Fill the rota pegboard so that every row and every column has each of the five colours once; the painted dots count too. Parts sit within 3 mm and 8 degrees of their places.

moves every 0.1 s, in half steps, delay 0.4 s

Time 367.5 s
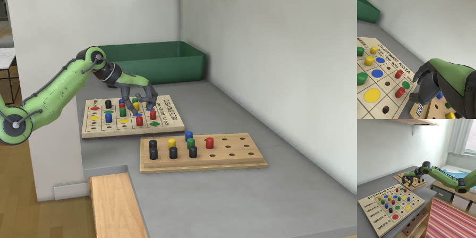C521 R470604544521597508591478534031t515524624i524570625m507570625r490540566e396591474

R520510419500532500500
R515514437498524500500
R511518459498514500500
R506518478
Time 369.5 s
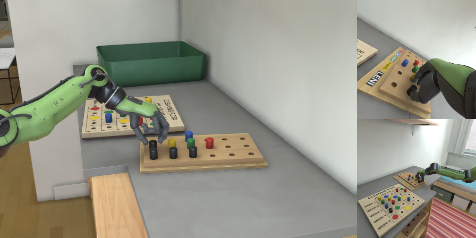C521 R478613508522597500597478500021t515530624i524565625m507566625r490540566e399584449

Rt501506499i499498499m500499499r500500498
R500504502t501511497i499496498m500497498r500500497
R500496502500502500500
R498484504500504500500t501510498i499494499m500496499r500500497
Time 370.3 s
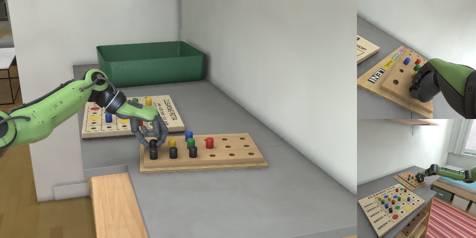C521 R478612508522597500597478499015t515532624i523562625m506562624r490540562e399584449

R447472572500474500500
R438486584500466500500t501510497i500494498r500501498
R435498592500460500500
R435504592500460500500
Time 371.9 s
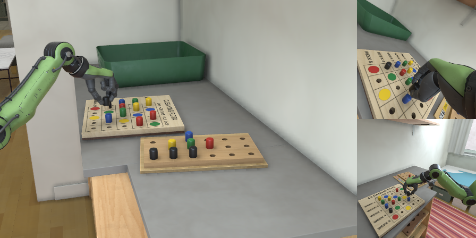C521 R435601569516598516569478569015t515532624i524561625m507562625r490542556e373600495

R480534527
R491526511
R498516502502500500500
hold
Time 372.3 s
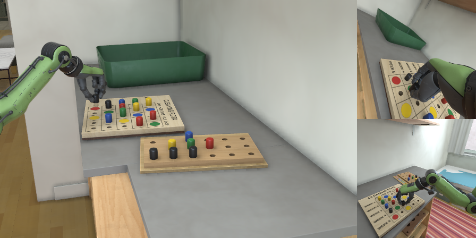C521 R425605582513598518556478580015t515532624i524561625m507562625r490542556e365599505

hold
R500502500
hold
hold
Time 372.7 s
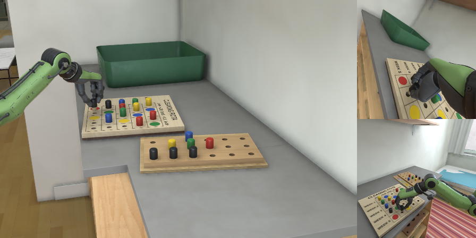C521 R424608584513597519555477580015t515532624i524561625m507562625r490542556e363599505

hold
R500502498
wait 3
R502506500
R502508498
R502512498
R502514500500500500500
R502516500
R500514500
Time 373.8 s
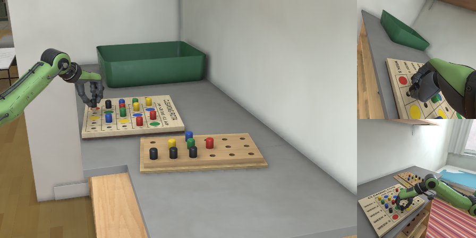C521 R424609584513597519555477580015t515532624i524561625m507562625r490542556e362599504

hold
R500506500
hold
hold
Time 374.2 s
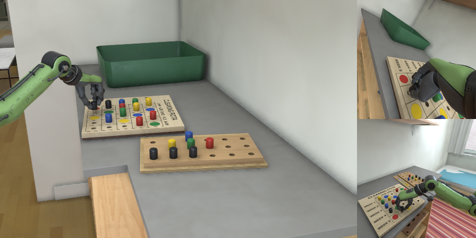C521 R424611584513597518556477580015t515532624i524561625m507562625r490542556e362600504

R500508498
R500514498t501508498i499496499m499497498r500501500
R500516500t500503500i500499500m500499500
R500512500t500499500i500501500m500501500r500499500
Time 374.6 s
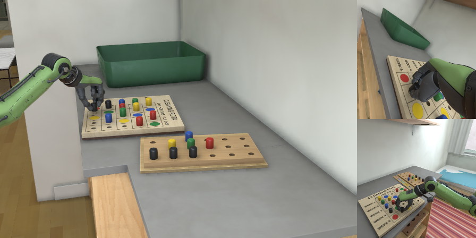C521 R424612584513597519556477580015t515532624i524561625m507562625r490542556e362600503

Rt500498500i500502500m501502500r500499500
R500500500t500497500i500503500m500503500
R500490500t500496500i500504500m500504500
R502476498t500495500i500507500m500506500r500499504
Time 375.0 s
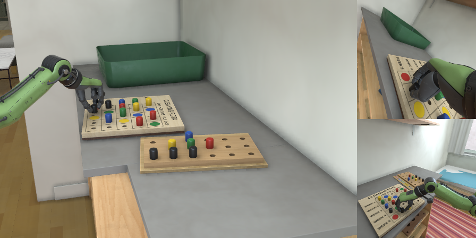C521 R424614584513597519556477580016t515531624i524562626m506562625r490543556e361600503

R513462487500504500500r500498507
R528454472500510500500i499503500m500503500r500499508
R550464447500520500500t500499500
R567480429500528500500t500499500r500500503
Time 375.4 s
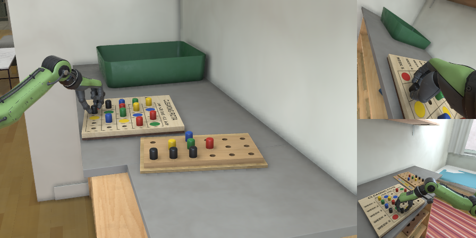C521 R424613584513597519556477580024t515527624i524566626m507566625r490542556e362600503

R576494417500532500500r500500502
R578498417500534500500
R580500416500534500500
R580502416498534500500
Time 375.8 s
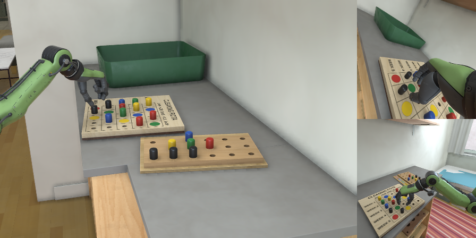C521 R431604576515597517563477574030t515524624i524570626m507570625r490540564e371600498

R580504416498534500500
R580504418500536500500
R578502417500536500500
R578500417500536500500
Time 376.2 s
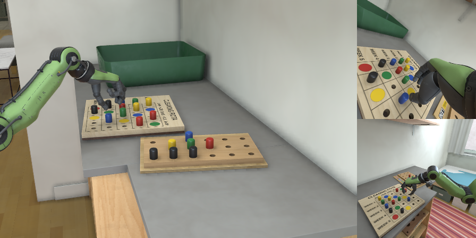C521 R447604559518597513579477557031t515524624i523570626m507570625r490540566e383598484

R580500416500536498500
R580502418498536498500
R578502417498536500500
R578502417500536500500
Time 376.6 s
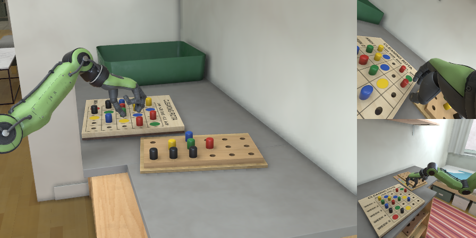C521 R464604541520598508591478535031t515524624i523570626m507570625r490540566e394593471

R580502418500534498500
R580500418498534498500
R576502421498532500500
R569506427500528500500
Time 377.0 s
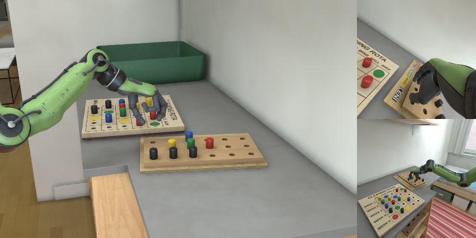C521 R480604524522598502597478511031t515524624i523570626m507570625r490540566e403586463

R559510438500522498500
R546510451500514498500
R528514468498508500500
R517516483
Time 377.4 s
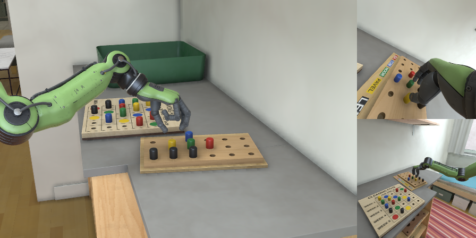C521 R498605505522598497597478486031t515524624i523570626m507570625r490540566e410579460

R507512492
R502506498
hold
hold
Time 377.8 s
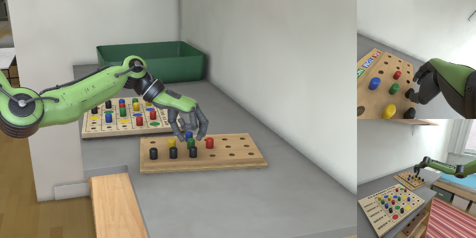C521 R505607498521598495595478479031t515524624i523570626m507570625r490540566e412576460

hold
hold
R500504504
hold
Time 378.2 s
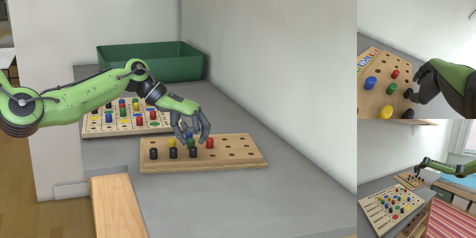C521 R505607497522597495595478479031t515524624i523570626m507570625r490540566e412576460

hold
R500518506500498500500
R502532506500494500500t500504500i500495500m500496500
R502540504500494500500t500505500i500494500m500495500
R500536502500494500500i500494500
R498526504t500504500i500495500m500495500
R500514504t500504500m500495500
Rt500504500
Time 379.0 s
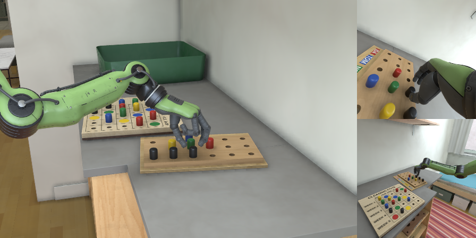C521 R505611498522598495596478482027t515526624i523567626m507568625r490540566e411577460

Rt500502499i500497499m500500499
R500506504t501506498i499495498m499498498r500500498
R500504504t501510497i499493498m499496498r500500497
R500496504i499494498
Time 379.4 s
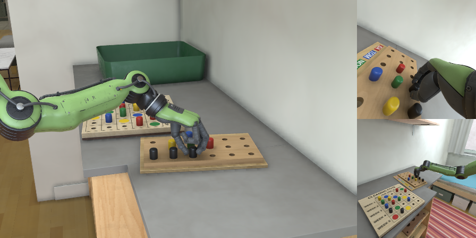C521 R505615498522598496596478484017t515530624i524562626m507562625r490540566e410578460

R500484502500502498500t500506499i500496499m500498500r500500497
R502468502500506498500r500500497
R497456508500508500500
R490448529500502500500t501508498i499495499m500497499r500500497
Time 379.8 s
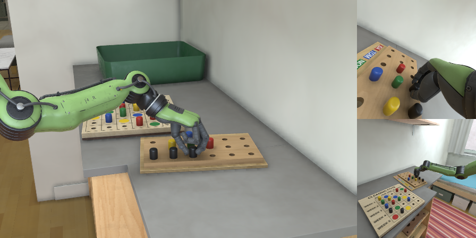C521 R505615498522598496596478484015t515531624i524561625m506562624r490540563e410578460

R480452555500492500500
R470468580500480500500
R463484596500472500500r500501498
R461496601500468500500
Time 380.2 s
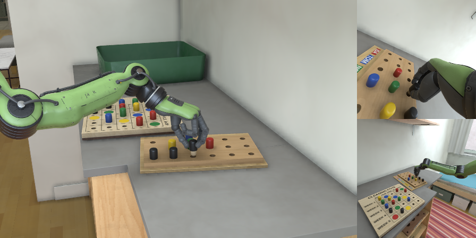C521 R505607498522597495595478480016t515531624i524561625m506562625r490540560e412576460

R460502603500466500500
R458504605500466500500t501509497i499494498r500501499
R458502605500466500500
R458504605500468500500r500501499
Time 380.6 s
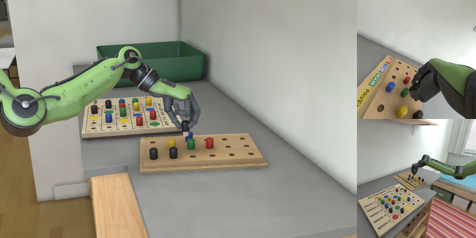C521 R499600514522597499597478495015t515531624i524561626m506561625r490541558e410579468

R458504605500468500500t502509498
R460504605500470500500
R460504605500470500500
R458504603500472500500
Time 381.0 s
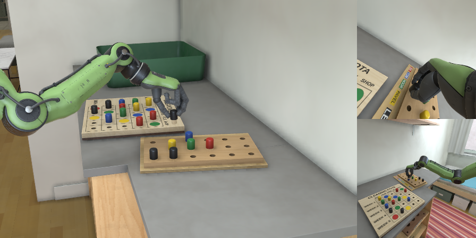C521 R490600535522597504596478518015t515531624i524560625m506561625r490542556e406584480

R458506603500472500500
R461512597500474500500
R466518586502478500500
R473526568502482500500
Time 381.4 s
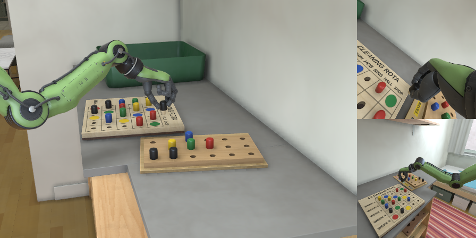C521 R482601556521597508589478539015t515531624i524560625m506561625r490543556e402585494

R480532549500488500500
R488532527500492500500
R493526512
R498516504
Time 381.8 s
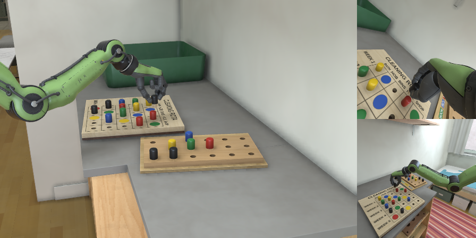C521 R474604577519597512581478555015t515531624i524560625m506561625r490543556e398584505

hold
hold
hold
R498506500
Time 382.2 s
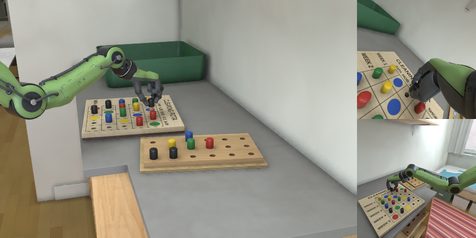C521 R473608580518598513579478558015t515531624i524560625m506561625r490543556e396584507

R498510500
R498512500
R500512502500500500500
R500514502
R500514500
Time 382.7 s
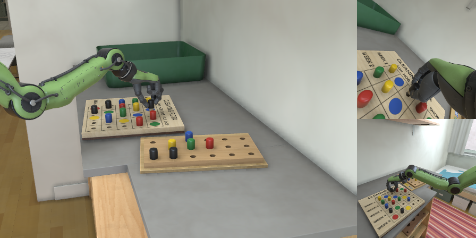C521 R472609580518597513579478558015t515531624i524560625m506561625r490543556e396585507

R498510500
hold
hold
R500510502
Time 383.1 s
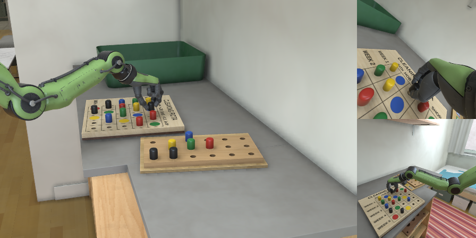C521 R472612580518598513579478558015t515531624i524560625m506561625r490543556e396585507

R500516502t501506499i499496499m500499500
R498516502t500502500i500499500
R498512502t500499500i500501500m500501500
Rt500498500i500502500m500502500
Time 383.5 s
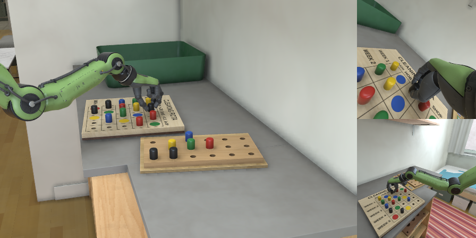C521 R472612580518597513579478558015t515531624i524560625m506561625r490543556e396585506

R500502500t500497500i500503500m500504500
R500490500t500496500i500504500m500504500
R502476498t500495500i500507500m500506500r500498504
R509460489500504500500r500499505
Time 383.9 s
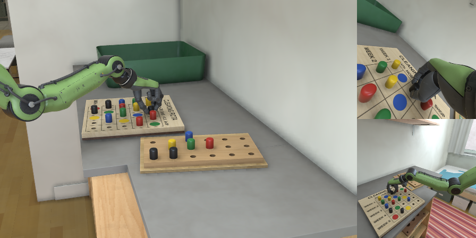C521 R472614580518597514578478558018t515529624i524562626m506563625r490543556e395585506

R518454471500510500500r500499505
R536462442500518500500r500499506
R552480420500524500500r500499505
R561494406500528500500
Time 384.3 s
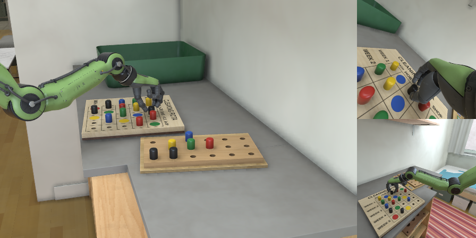C521 R473610579518597513579478557029t515524625i524569626m506569625r490541559e396585506

R563500404500528500500r500500502
R563502404500528500500
R563502404500528500500
R563502402500530500500
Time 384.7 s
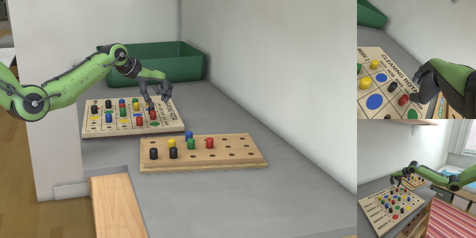C521 R483604564520597510587478544031t515524624i524570626m506570625r490540565e402584498

R563502402498528500500
R563502404498528500500
R563502406500528500500
R559502410500526500500
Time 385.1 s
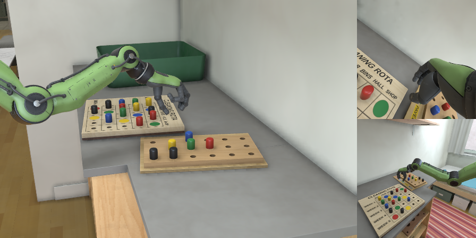C521 R496604544522597506594478525031t515524624i524570626m506570625r490540566e409581487

R554504416500522500500
R547508429500518498500
R536512442500514500500
R523516464
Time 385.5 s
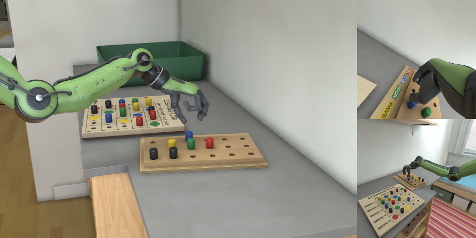C521 R508604525522598502597478506031t515524624i524570626m506570625r490540566e414576480

R513516481500504500500
R505512492
hold
hold
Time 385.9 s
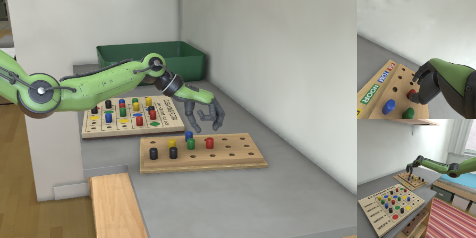C521 R516606513522598499597478496031t515524624i524570626m506570625r490540566e418572477

hold
R500518502500498500500
R502532502500496500500t500505500i500494499m500496500
R500540504500496500500i500493499
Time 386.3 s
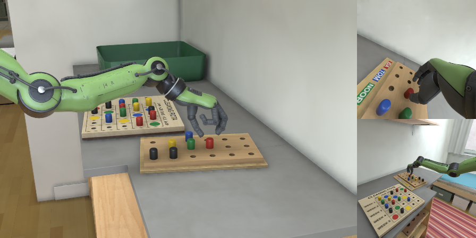C521 R517607511522598499597478496031t515524624i524570626m506570625r490540566e418572476

R502534504500496500500t500505500m500496500
R500524504t500505500i499496500m500496500
R500512502t500504500m500496500
R500506502t500501499i499500500m501500500
Rt501504498i500498499m500499499r500500499
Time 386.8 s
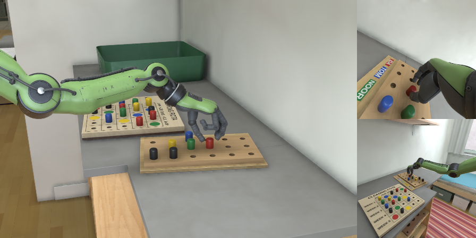C521 R517613511522598500598478498022t515528624i524564625m506566625r490540566e417573477

Rt501507498i500497499m500498499r500500497
hold
R500496502i499496499r500500497
R500484502t501506499m500497499r500500497
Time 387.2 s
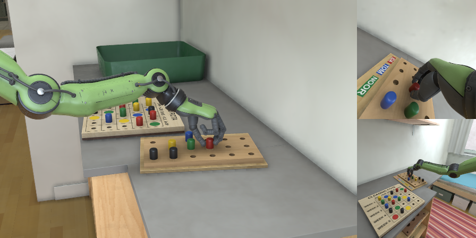C521 R517615511522598500598478498018t515530624i523563625m507564625r490540566e417573477

R502466504500504500500i499495499r500500497
R498454506500504500500t500507498r500500497
R478446521t500508498m500497499r500500497
R453452539500498500500t501509498
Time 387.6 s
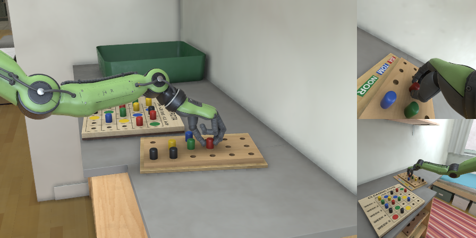C521 R517614511522598500598478498016t515532624i524563625m506563625r490540563e417573477

R432468555500490500500i499495499m500496499r500501498
R421484566500484500500t501510497i499494498r500501498
R415498572500480500500m500495498
R413502572500476500500t501511497i499493498r500501499
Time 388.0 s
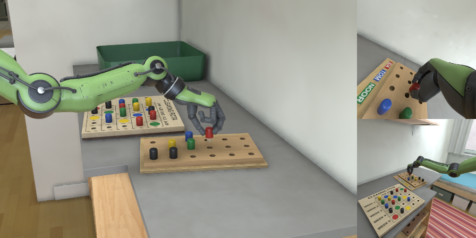C521 R514604514522597499597478496015t514532624i524562625m506563625r490540559e416573475

R413506572500474502500
R412504574500474502500
R412504574500472502500t502511497r499501499
R412504574500472500500
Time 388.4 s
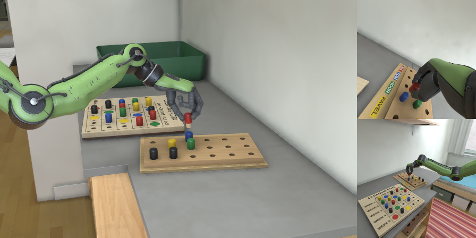C521 R498600526523597502597477508015t514532624i523561625m506562625r490541557e409581475

R413506572500470500500
R413504572500470500500
R411504572500470502500
R411504572500470502500
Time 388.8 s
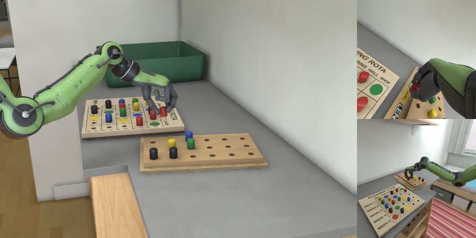C521 R480600540522597506594478526015t514532624i524561625m507562624r490543556e401588479

R411504572500468500500
R413506570500468500500
R417512566500470500500
R425518561502474502500
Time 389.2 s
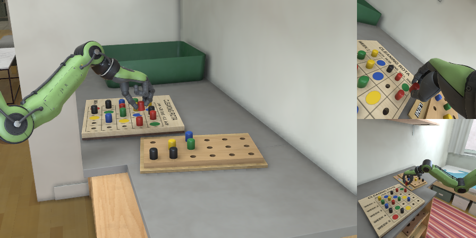C521 R462600554520598510586478546015t514532624i524561625m507562624r489543555e391594486

R442528548502480502500
R457534535500484500500
R476534520500490500500
R487526509
